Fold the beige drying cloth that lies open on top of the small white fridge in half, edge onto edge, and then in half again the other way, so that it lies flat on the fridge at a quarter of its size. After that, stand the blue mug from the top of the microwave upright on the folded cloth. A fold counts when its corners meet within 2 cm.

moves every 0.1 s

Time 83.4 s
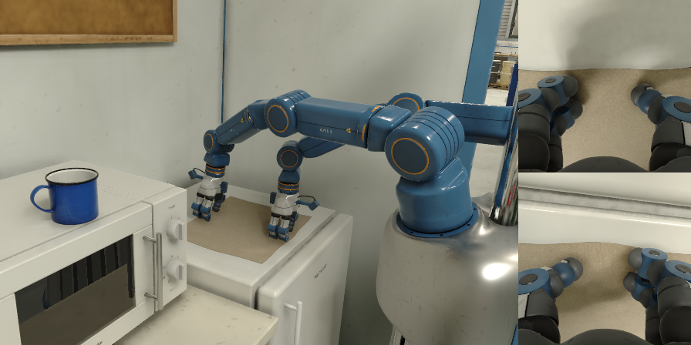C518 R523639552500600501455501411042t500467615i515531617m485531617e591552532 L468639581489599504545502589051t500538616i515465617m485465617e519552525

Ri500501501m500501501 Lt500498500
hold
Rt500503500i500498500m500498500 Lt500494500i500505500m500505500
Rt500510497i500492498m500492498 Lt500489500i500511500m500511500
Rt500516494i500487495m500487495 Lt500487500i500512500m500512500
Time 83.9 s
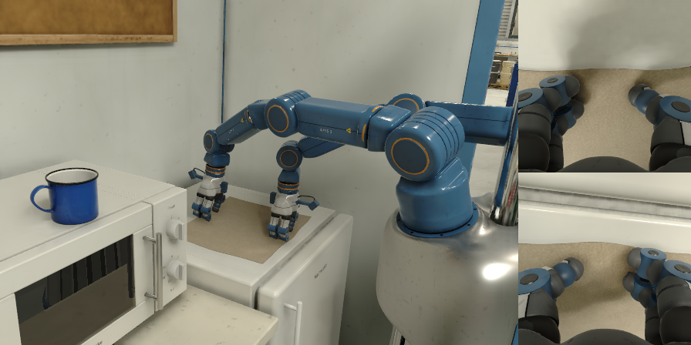C518 R523639552500600501455501411039t500469614i515530617m485530616e591553532 L468639581489599504545502589044t500534616i515468617m485468617e519552525

Rt500517493i500486495m500486495 Lt500487500i500512500m500512500
Rt500513495i500488496m500488496 Li500508500m500508500
Ri500492498m500491498 Lt500492496i500507497m500507497
Rt500505499i500494499m500493499 Lt500486492i500513494m500513494
Rt500504500i500495499m500495499 Lt500482489i500516492m500516492
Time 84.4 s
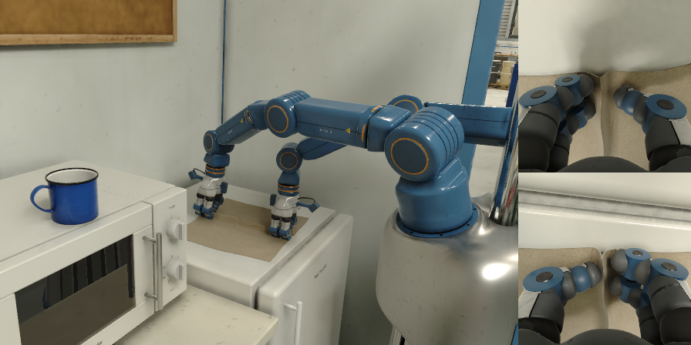C518 R524641551500600500455500411006t500486608i515514612m485514612e591553532 L468639580489599503545502589014t500518613i515481615m485481615e519552526

Rt500504500i500495499m500495499 Lt500486492
Rt500504500i500495499m500496499 Lt500492496i500507496m500508496
Rt500504499i500496499m500496499 Li500504498m500504498
Rt500504499i500496499m500496499 Lt500497499i500503499m500503499
Rt500504498i500496499m500496499 Lt500499500i500502500m500503499
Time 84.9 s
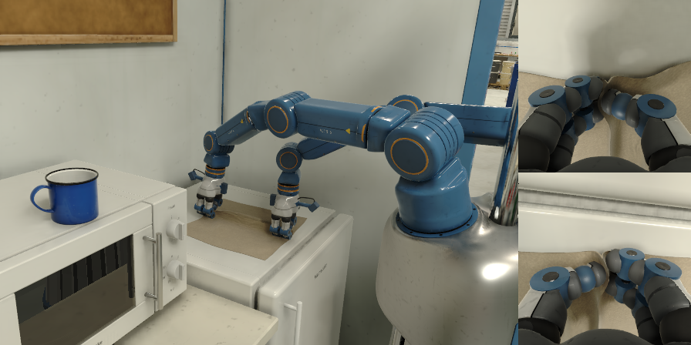C518 R523641552500600500455500411000t500490609i515510612m485509612e591553532 L468640580489599503545503589000t500508609i515490612m485490613e519553526

Rt500504498i500496499m500496499 Lt500499501m500502500
Rt500504498 Lt500500501i500501500m500501500
Rt500503499m500497499 Lt500501501i500500501m500501500
Rt500502500i500498500m500498500 Lt500502502i500499501m500500501
Rt500501500i500499500m500499500 Lt500503503i500498502m500498502
Rt500501500 Lt500503503
Rt500500501i500500501m500501501 Lt500503502i500497501m500498501
Rt500498502i500501502m500502502 Lt500503502i500498502
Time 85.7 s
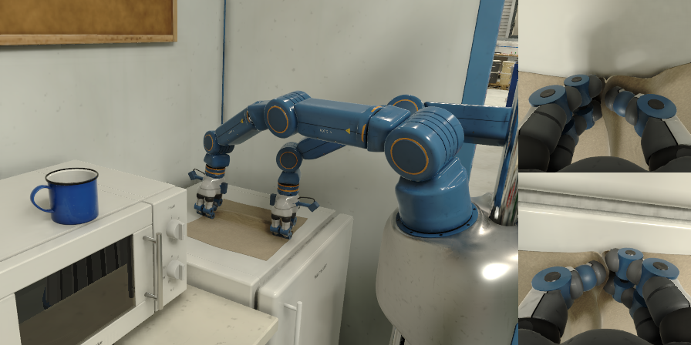C518 R523641552500600500455500411000t500490611i515510613m485509613e591553532 L467639580489599503545503589002t500512613i515488615m484488615e519553526

Ri500502502 Lm500498501
Rt500497503m500503502 Lt500502501i500498501
Rt500496503i500503502m500503502 Lt500502501
R500501499t500497502 Lt500501501i499500500
Rt500502499i500498499m500498499 L500499500t500496498i500504498m500503499
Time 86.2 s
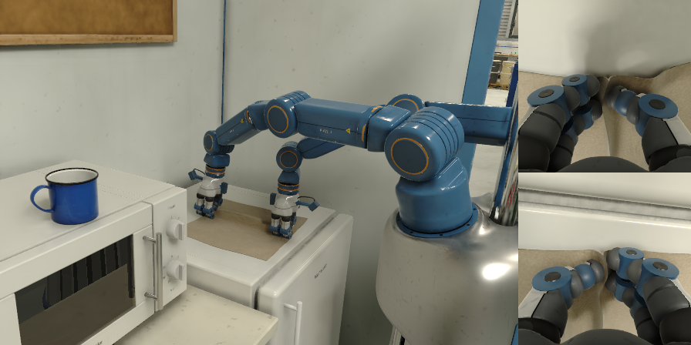C518 R523640551500600500455500411001t500488613i515511615m485511615e591553532 L468639580489599503545503589005t500514614i515486616m484487616e519553526

R500501500t500507495i500493496m500493496 Lt500491494i500509495m500507496
Rt500509494i500492495m500492495 Lt500488492i500511494m500510495
hold
R500498499 L500498499
R500497499 L500496500
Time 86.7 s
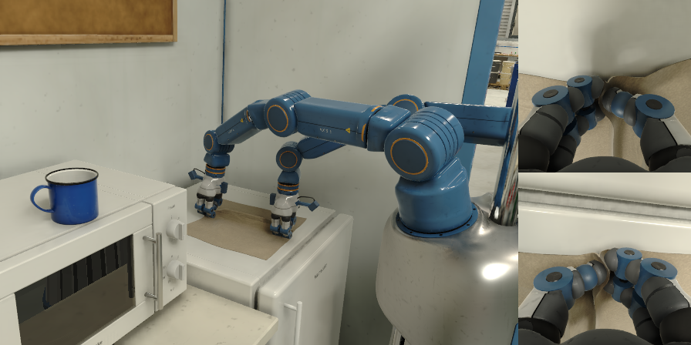C518 R523640552500600500455500411000t500490611i515509614m485508613e591553532 L468639580489599503545503589000t500509612i515491614m484491614e519552526

R500495499 L500495500e497496496
R501494499 L500494500
R501492500 L499492499
R500489500 L500489499
R500483499 L500483500m501507496
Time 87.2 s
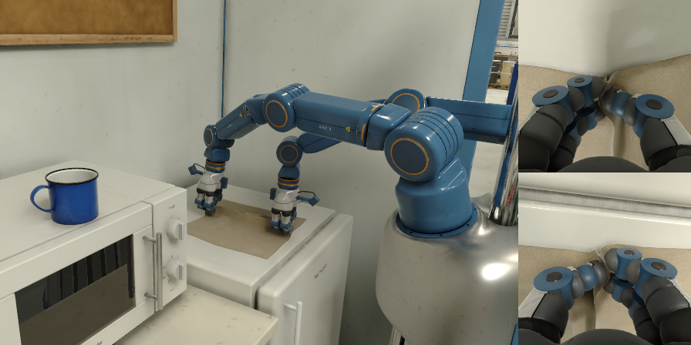C518 R523636552500600500455500411000t500490611i515509614m485508613e591550533 L468635580489599503545503589000t500509612i515491614m484491614e518548524

R501476499 L500478500
R500469497 L500473498
R500467494 L500470495
R500466488500501500500 L500469491500501500500
R499467481500502500500 L501469487500502500500
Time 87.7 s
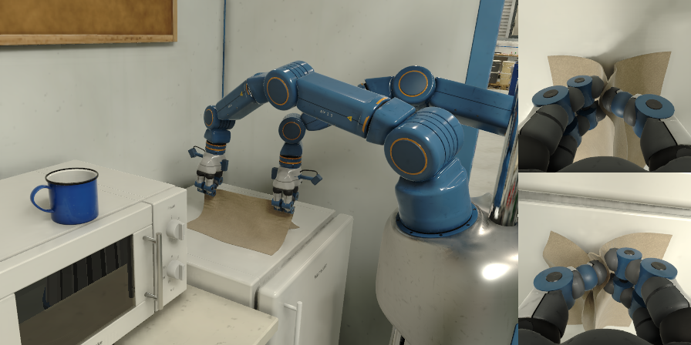C518 R523619548500600500454500411000t500490611i515509614m485508613e593536533 L468619578489599503546503589000t500509612i515491614m484492614e518535522

R498471473500503500500 L501471480500502500500
R498476467500504500500 L501474474500503500500
R497480462500504500500 L500477470500504500500
R497482458499504500500 L500479467500504500500
R497483457499504499500 L501481464500504500500
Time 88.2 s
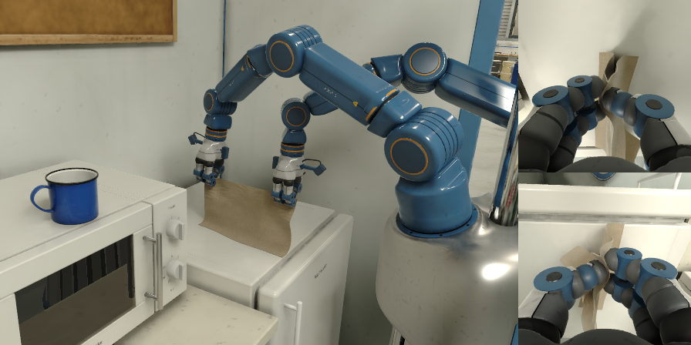C518 R522608531500600500449500414000t500490611i515509614m485508613e593523525 L469608564489599504551503586000t500509612i515491614m484492614e518515511

R497483458500504499500 L501482462500505500500
R497484457500504500500 L501482462500505500500
R497484458500505500500 L501483463499504500500i501507496
R497484460500504500500 L501485466499504500500
R497486464500504500500 L501486470500504500500
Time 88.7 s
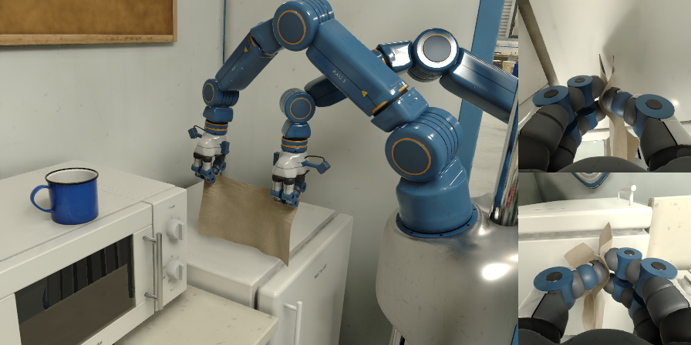C518 R521599508500600501442501419000t500491611i515509614m485508613e592515513 L470598545489599504558503582000t500509612i515491614m484492614e520501496

R498489472 L501489476500503500500
R499492481500502500500 L500492483500502500500
R500496491 L500496492
R500499498
L499500500
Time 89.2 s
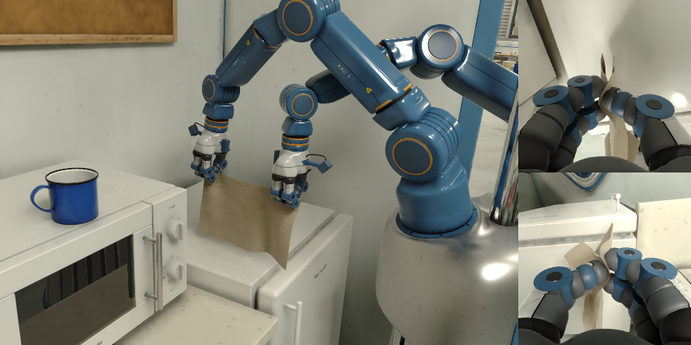C518 R521595499500600501439501421000t500491611i515509614m485508613e592513508 L471595537489599505560503580000t500509612i515491614m484492614e522496490

hold
hold
hold
hold
hold
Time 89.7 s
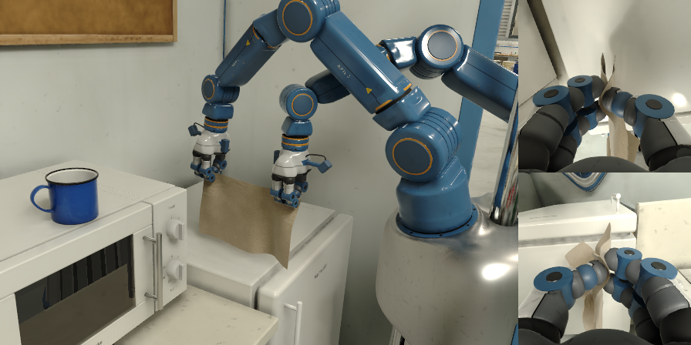C518 R521595499500600500439500421000t500491611i515509614m485508613e592513508 L471595537489599505560503580000t500509612i515491614m484492614e522496490

hold
hold
hold
hold
hold
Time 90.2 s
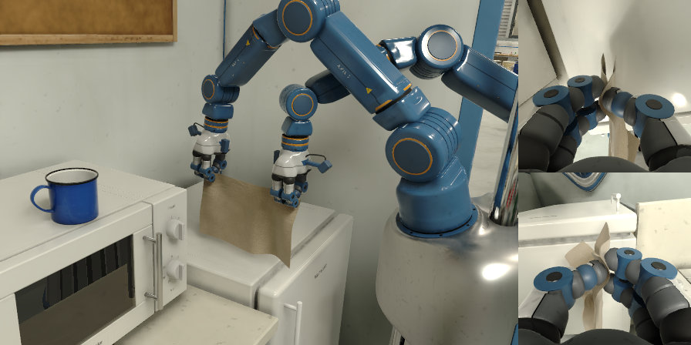C518 R521595499500600500439500421000t500491611i515509614m485508613e592513508 L471595537489599505560503580000t500509612i515491614m484492614e522496490

hold
hold
hold
hold
hold
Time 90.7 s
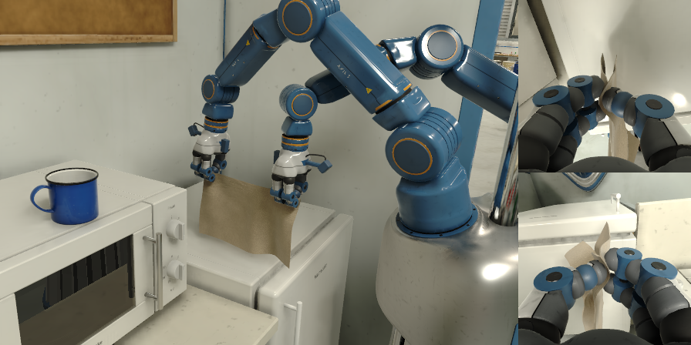C518 R521595499500600500439501421000t500491611i515509614m485508613e592513508 L471595537489599505560503580000t500509612i515491614m484492614e522496490

hold
hold
hold
hold
hold
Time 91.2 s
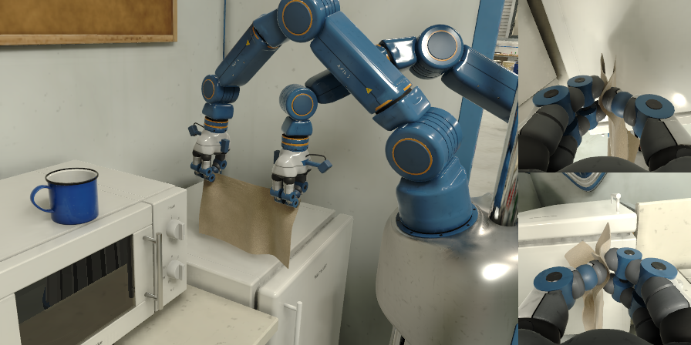C518 R521595499500600500439501421000t500491611i515509614m485508613e592513508 L471595537489599505560503580000t500509612i515491614m484492614e522496490

hold
hold
R503509504495500504500t500505497i500495498m500495498 L503509504495500503500t500493495i501506496m500505496e499505509
R507518508491500507500t500504498i500496498m500496498 L507518509491500507500t500494496i501505497m500504497
R512519516491500508500m500497498 L512520517491500508500t500494497m500504498
R516516521492500507500t500504498m500497498 L516517522493500506500t500495497i501504498m501503498
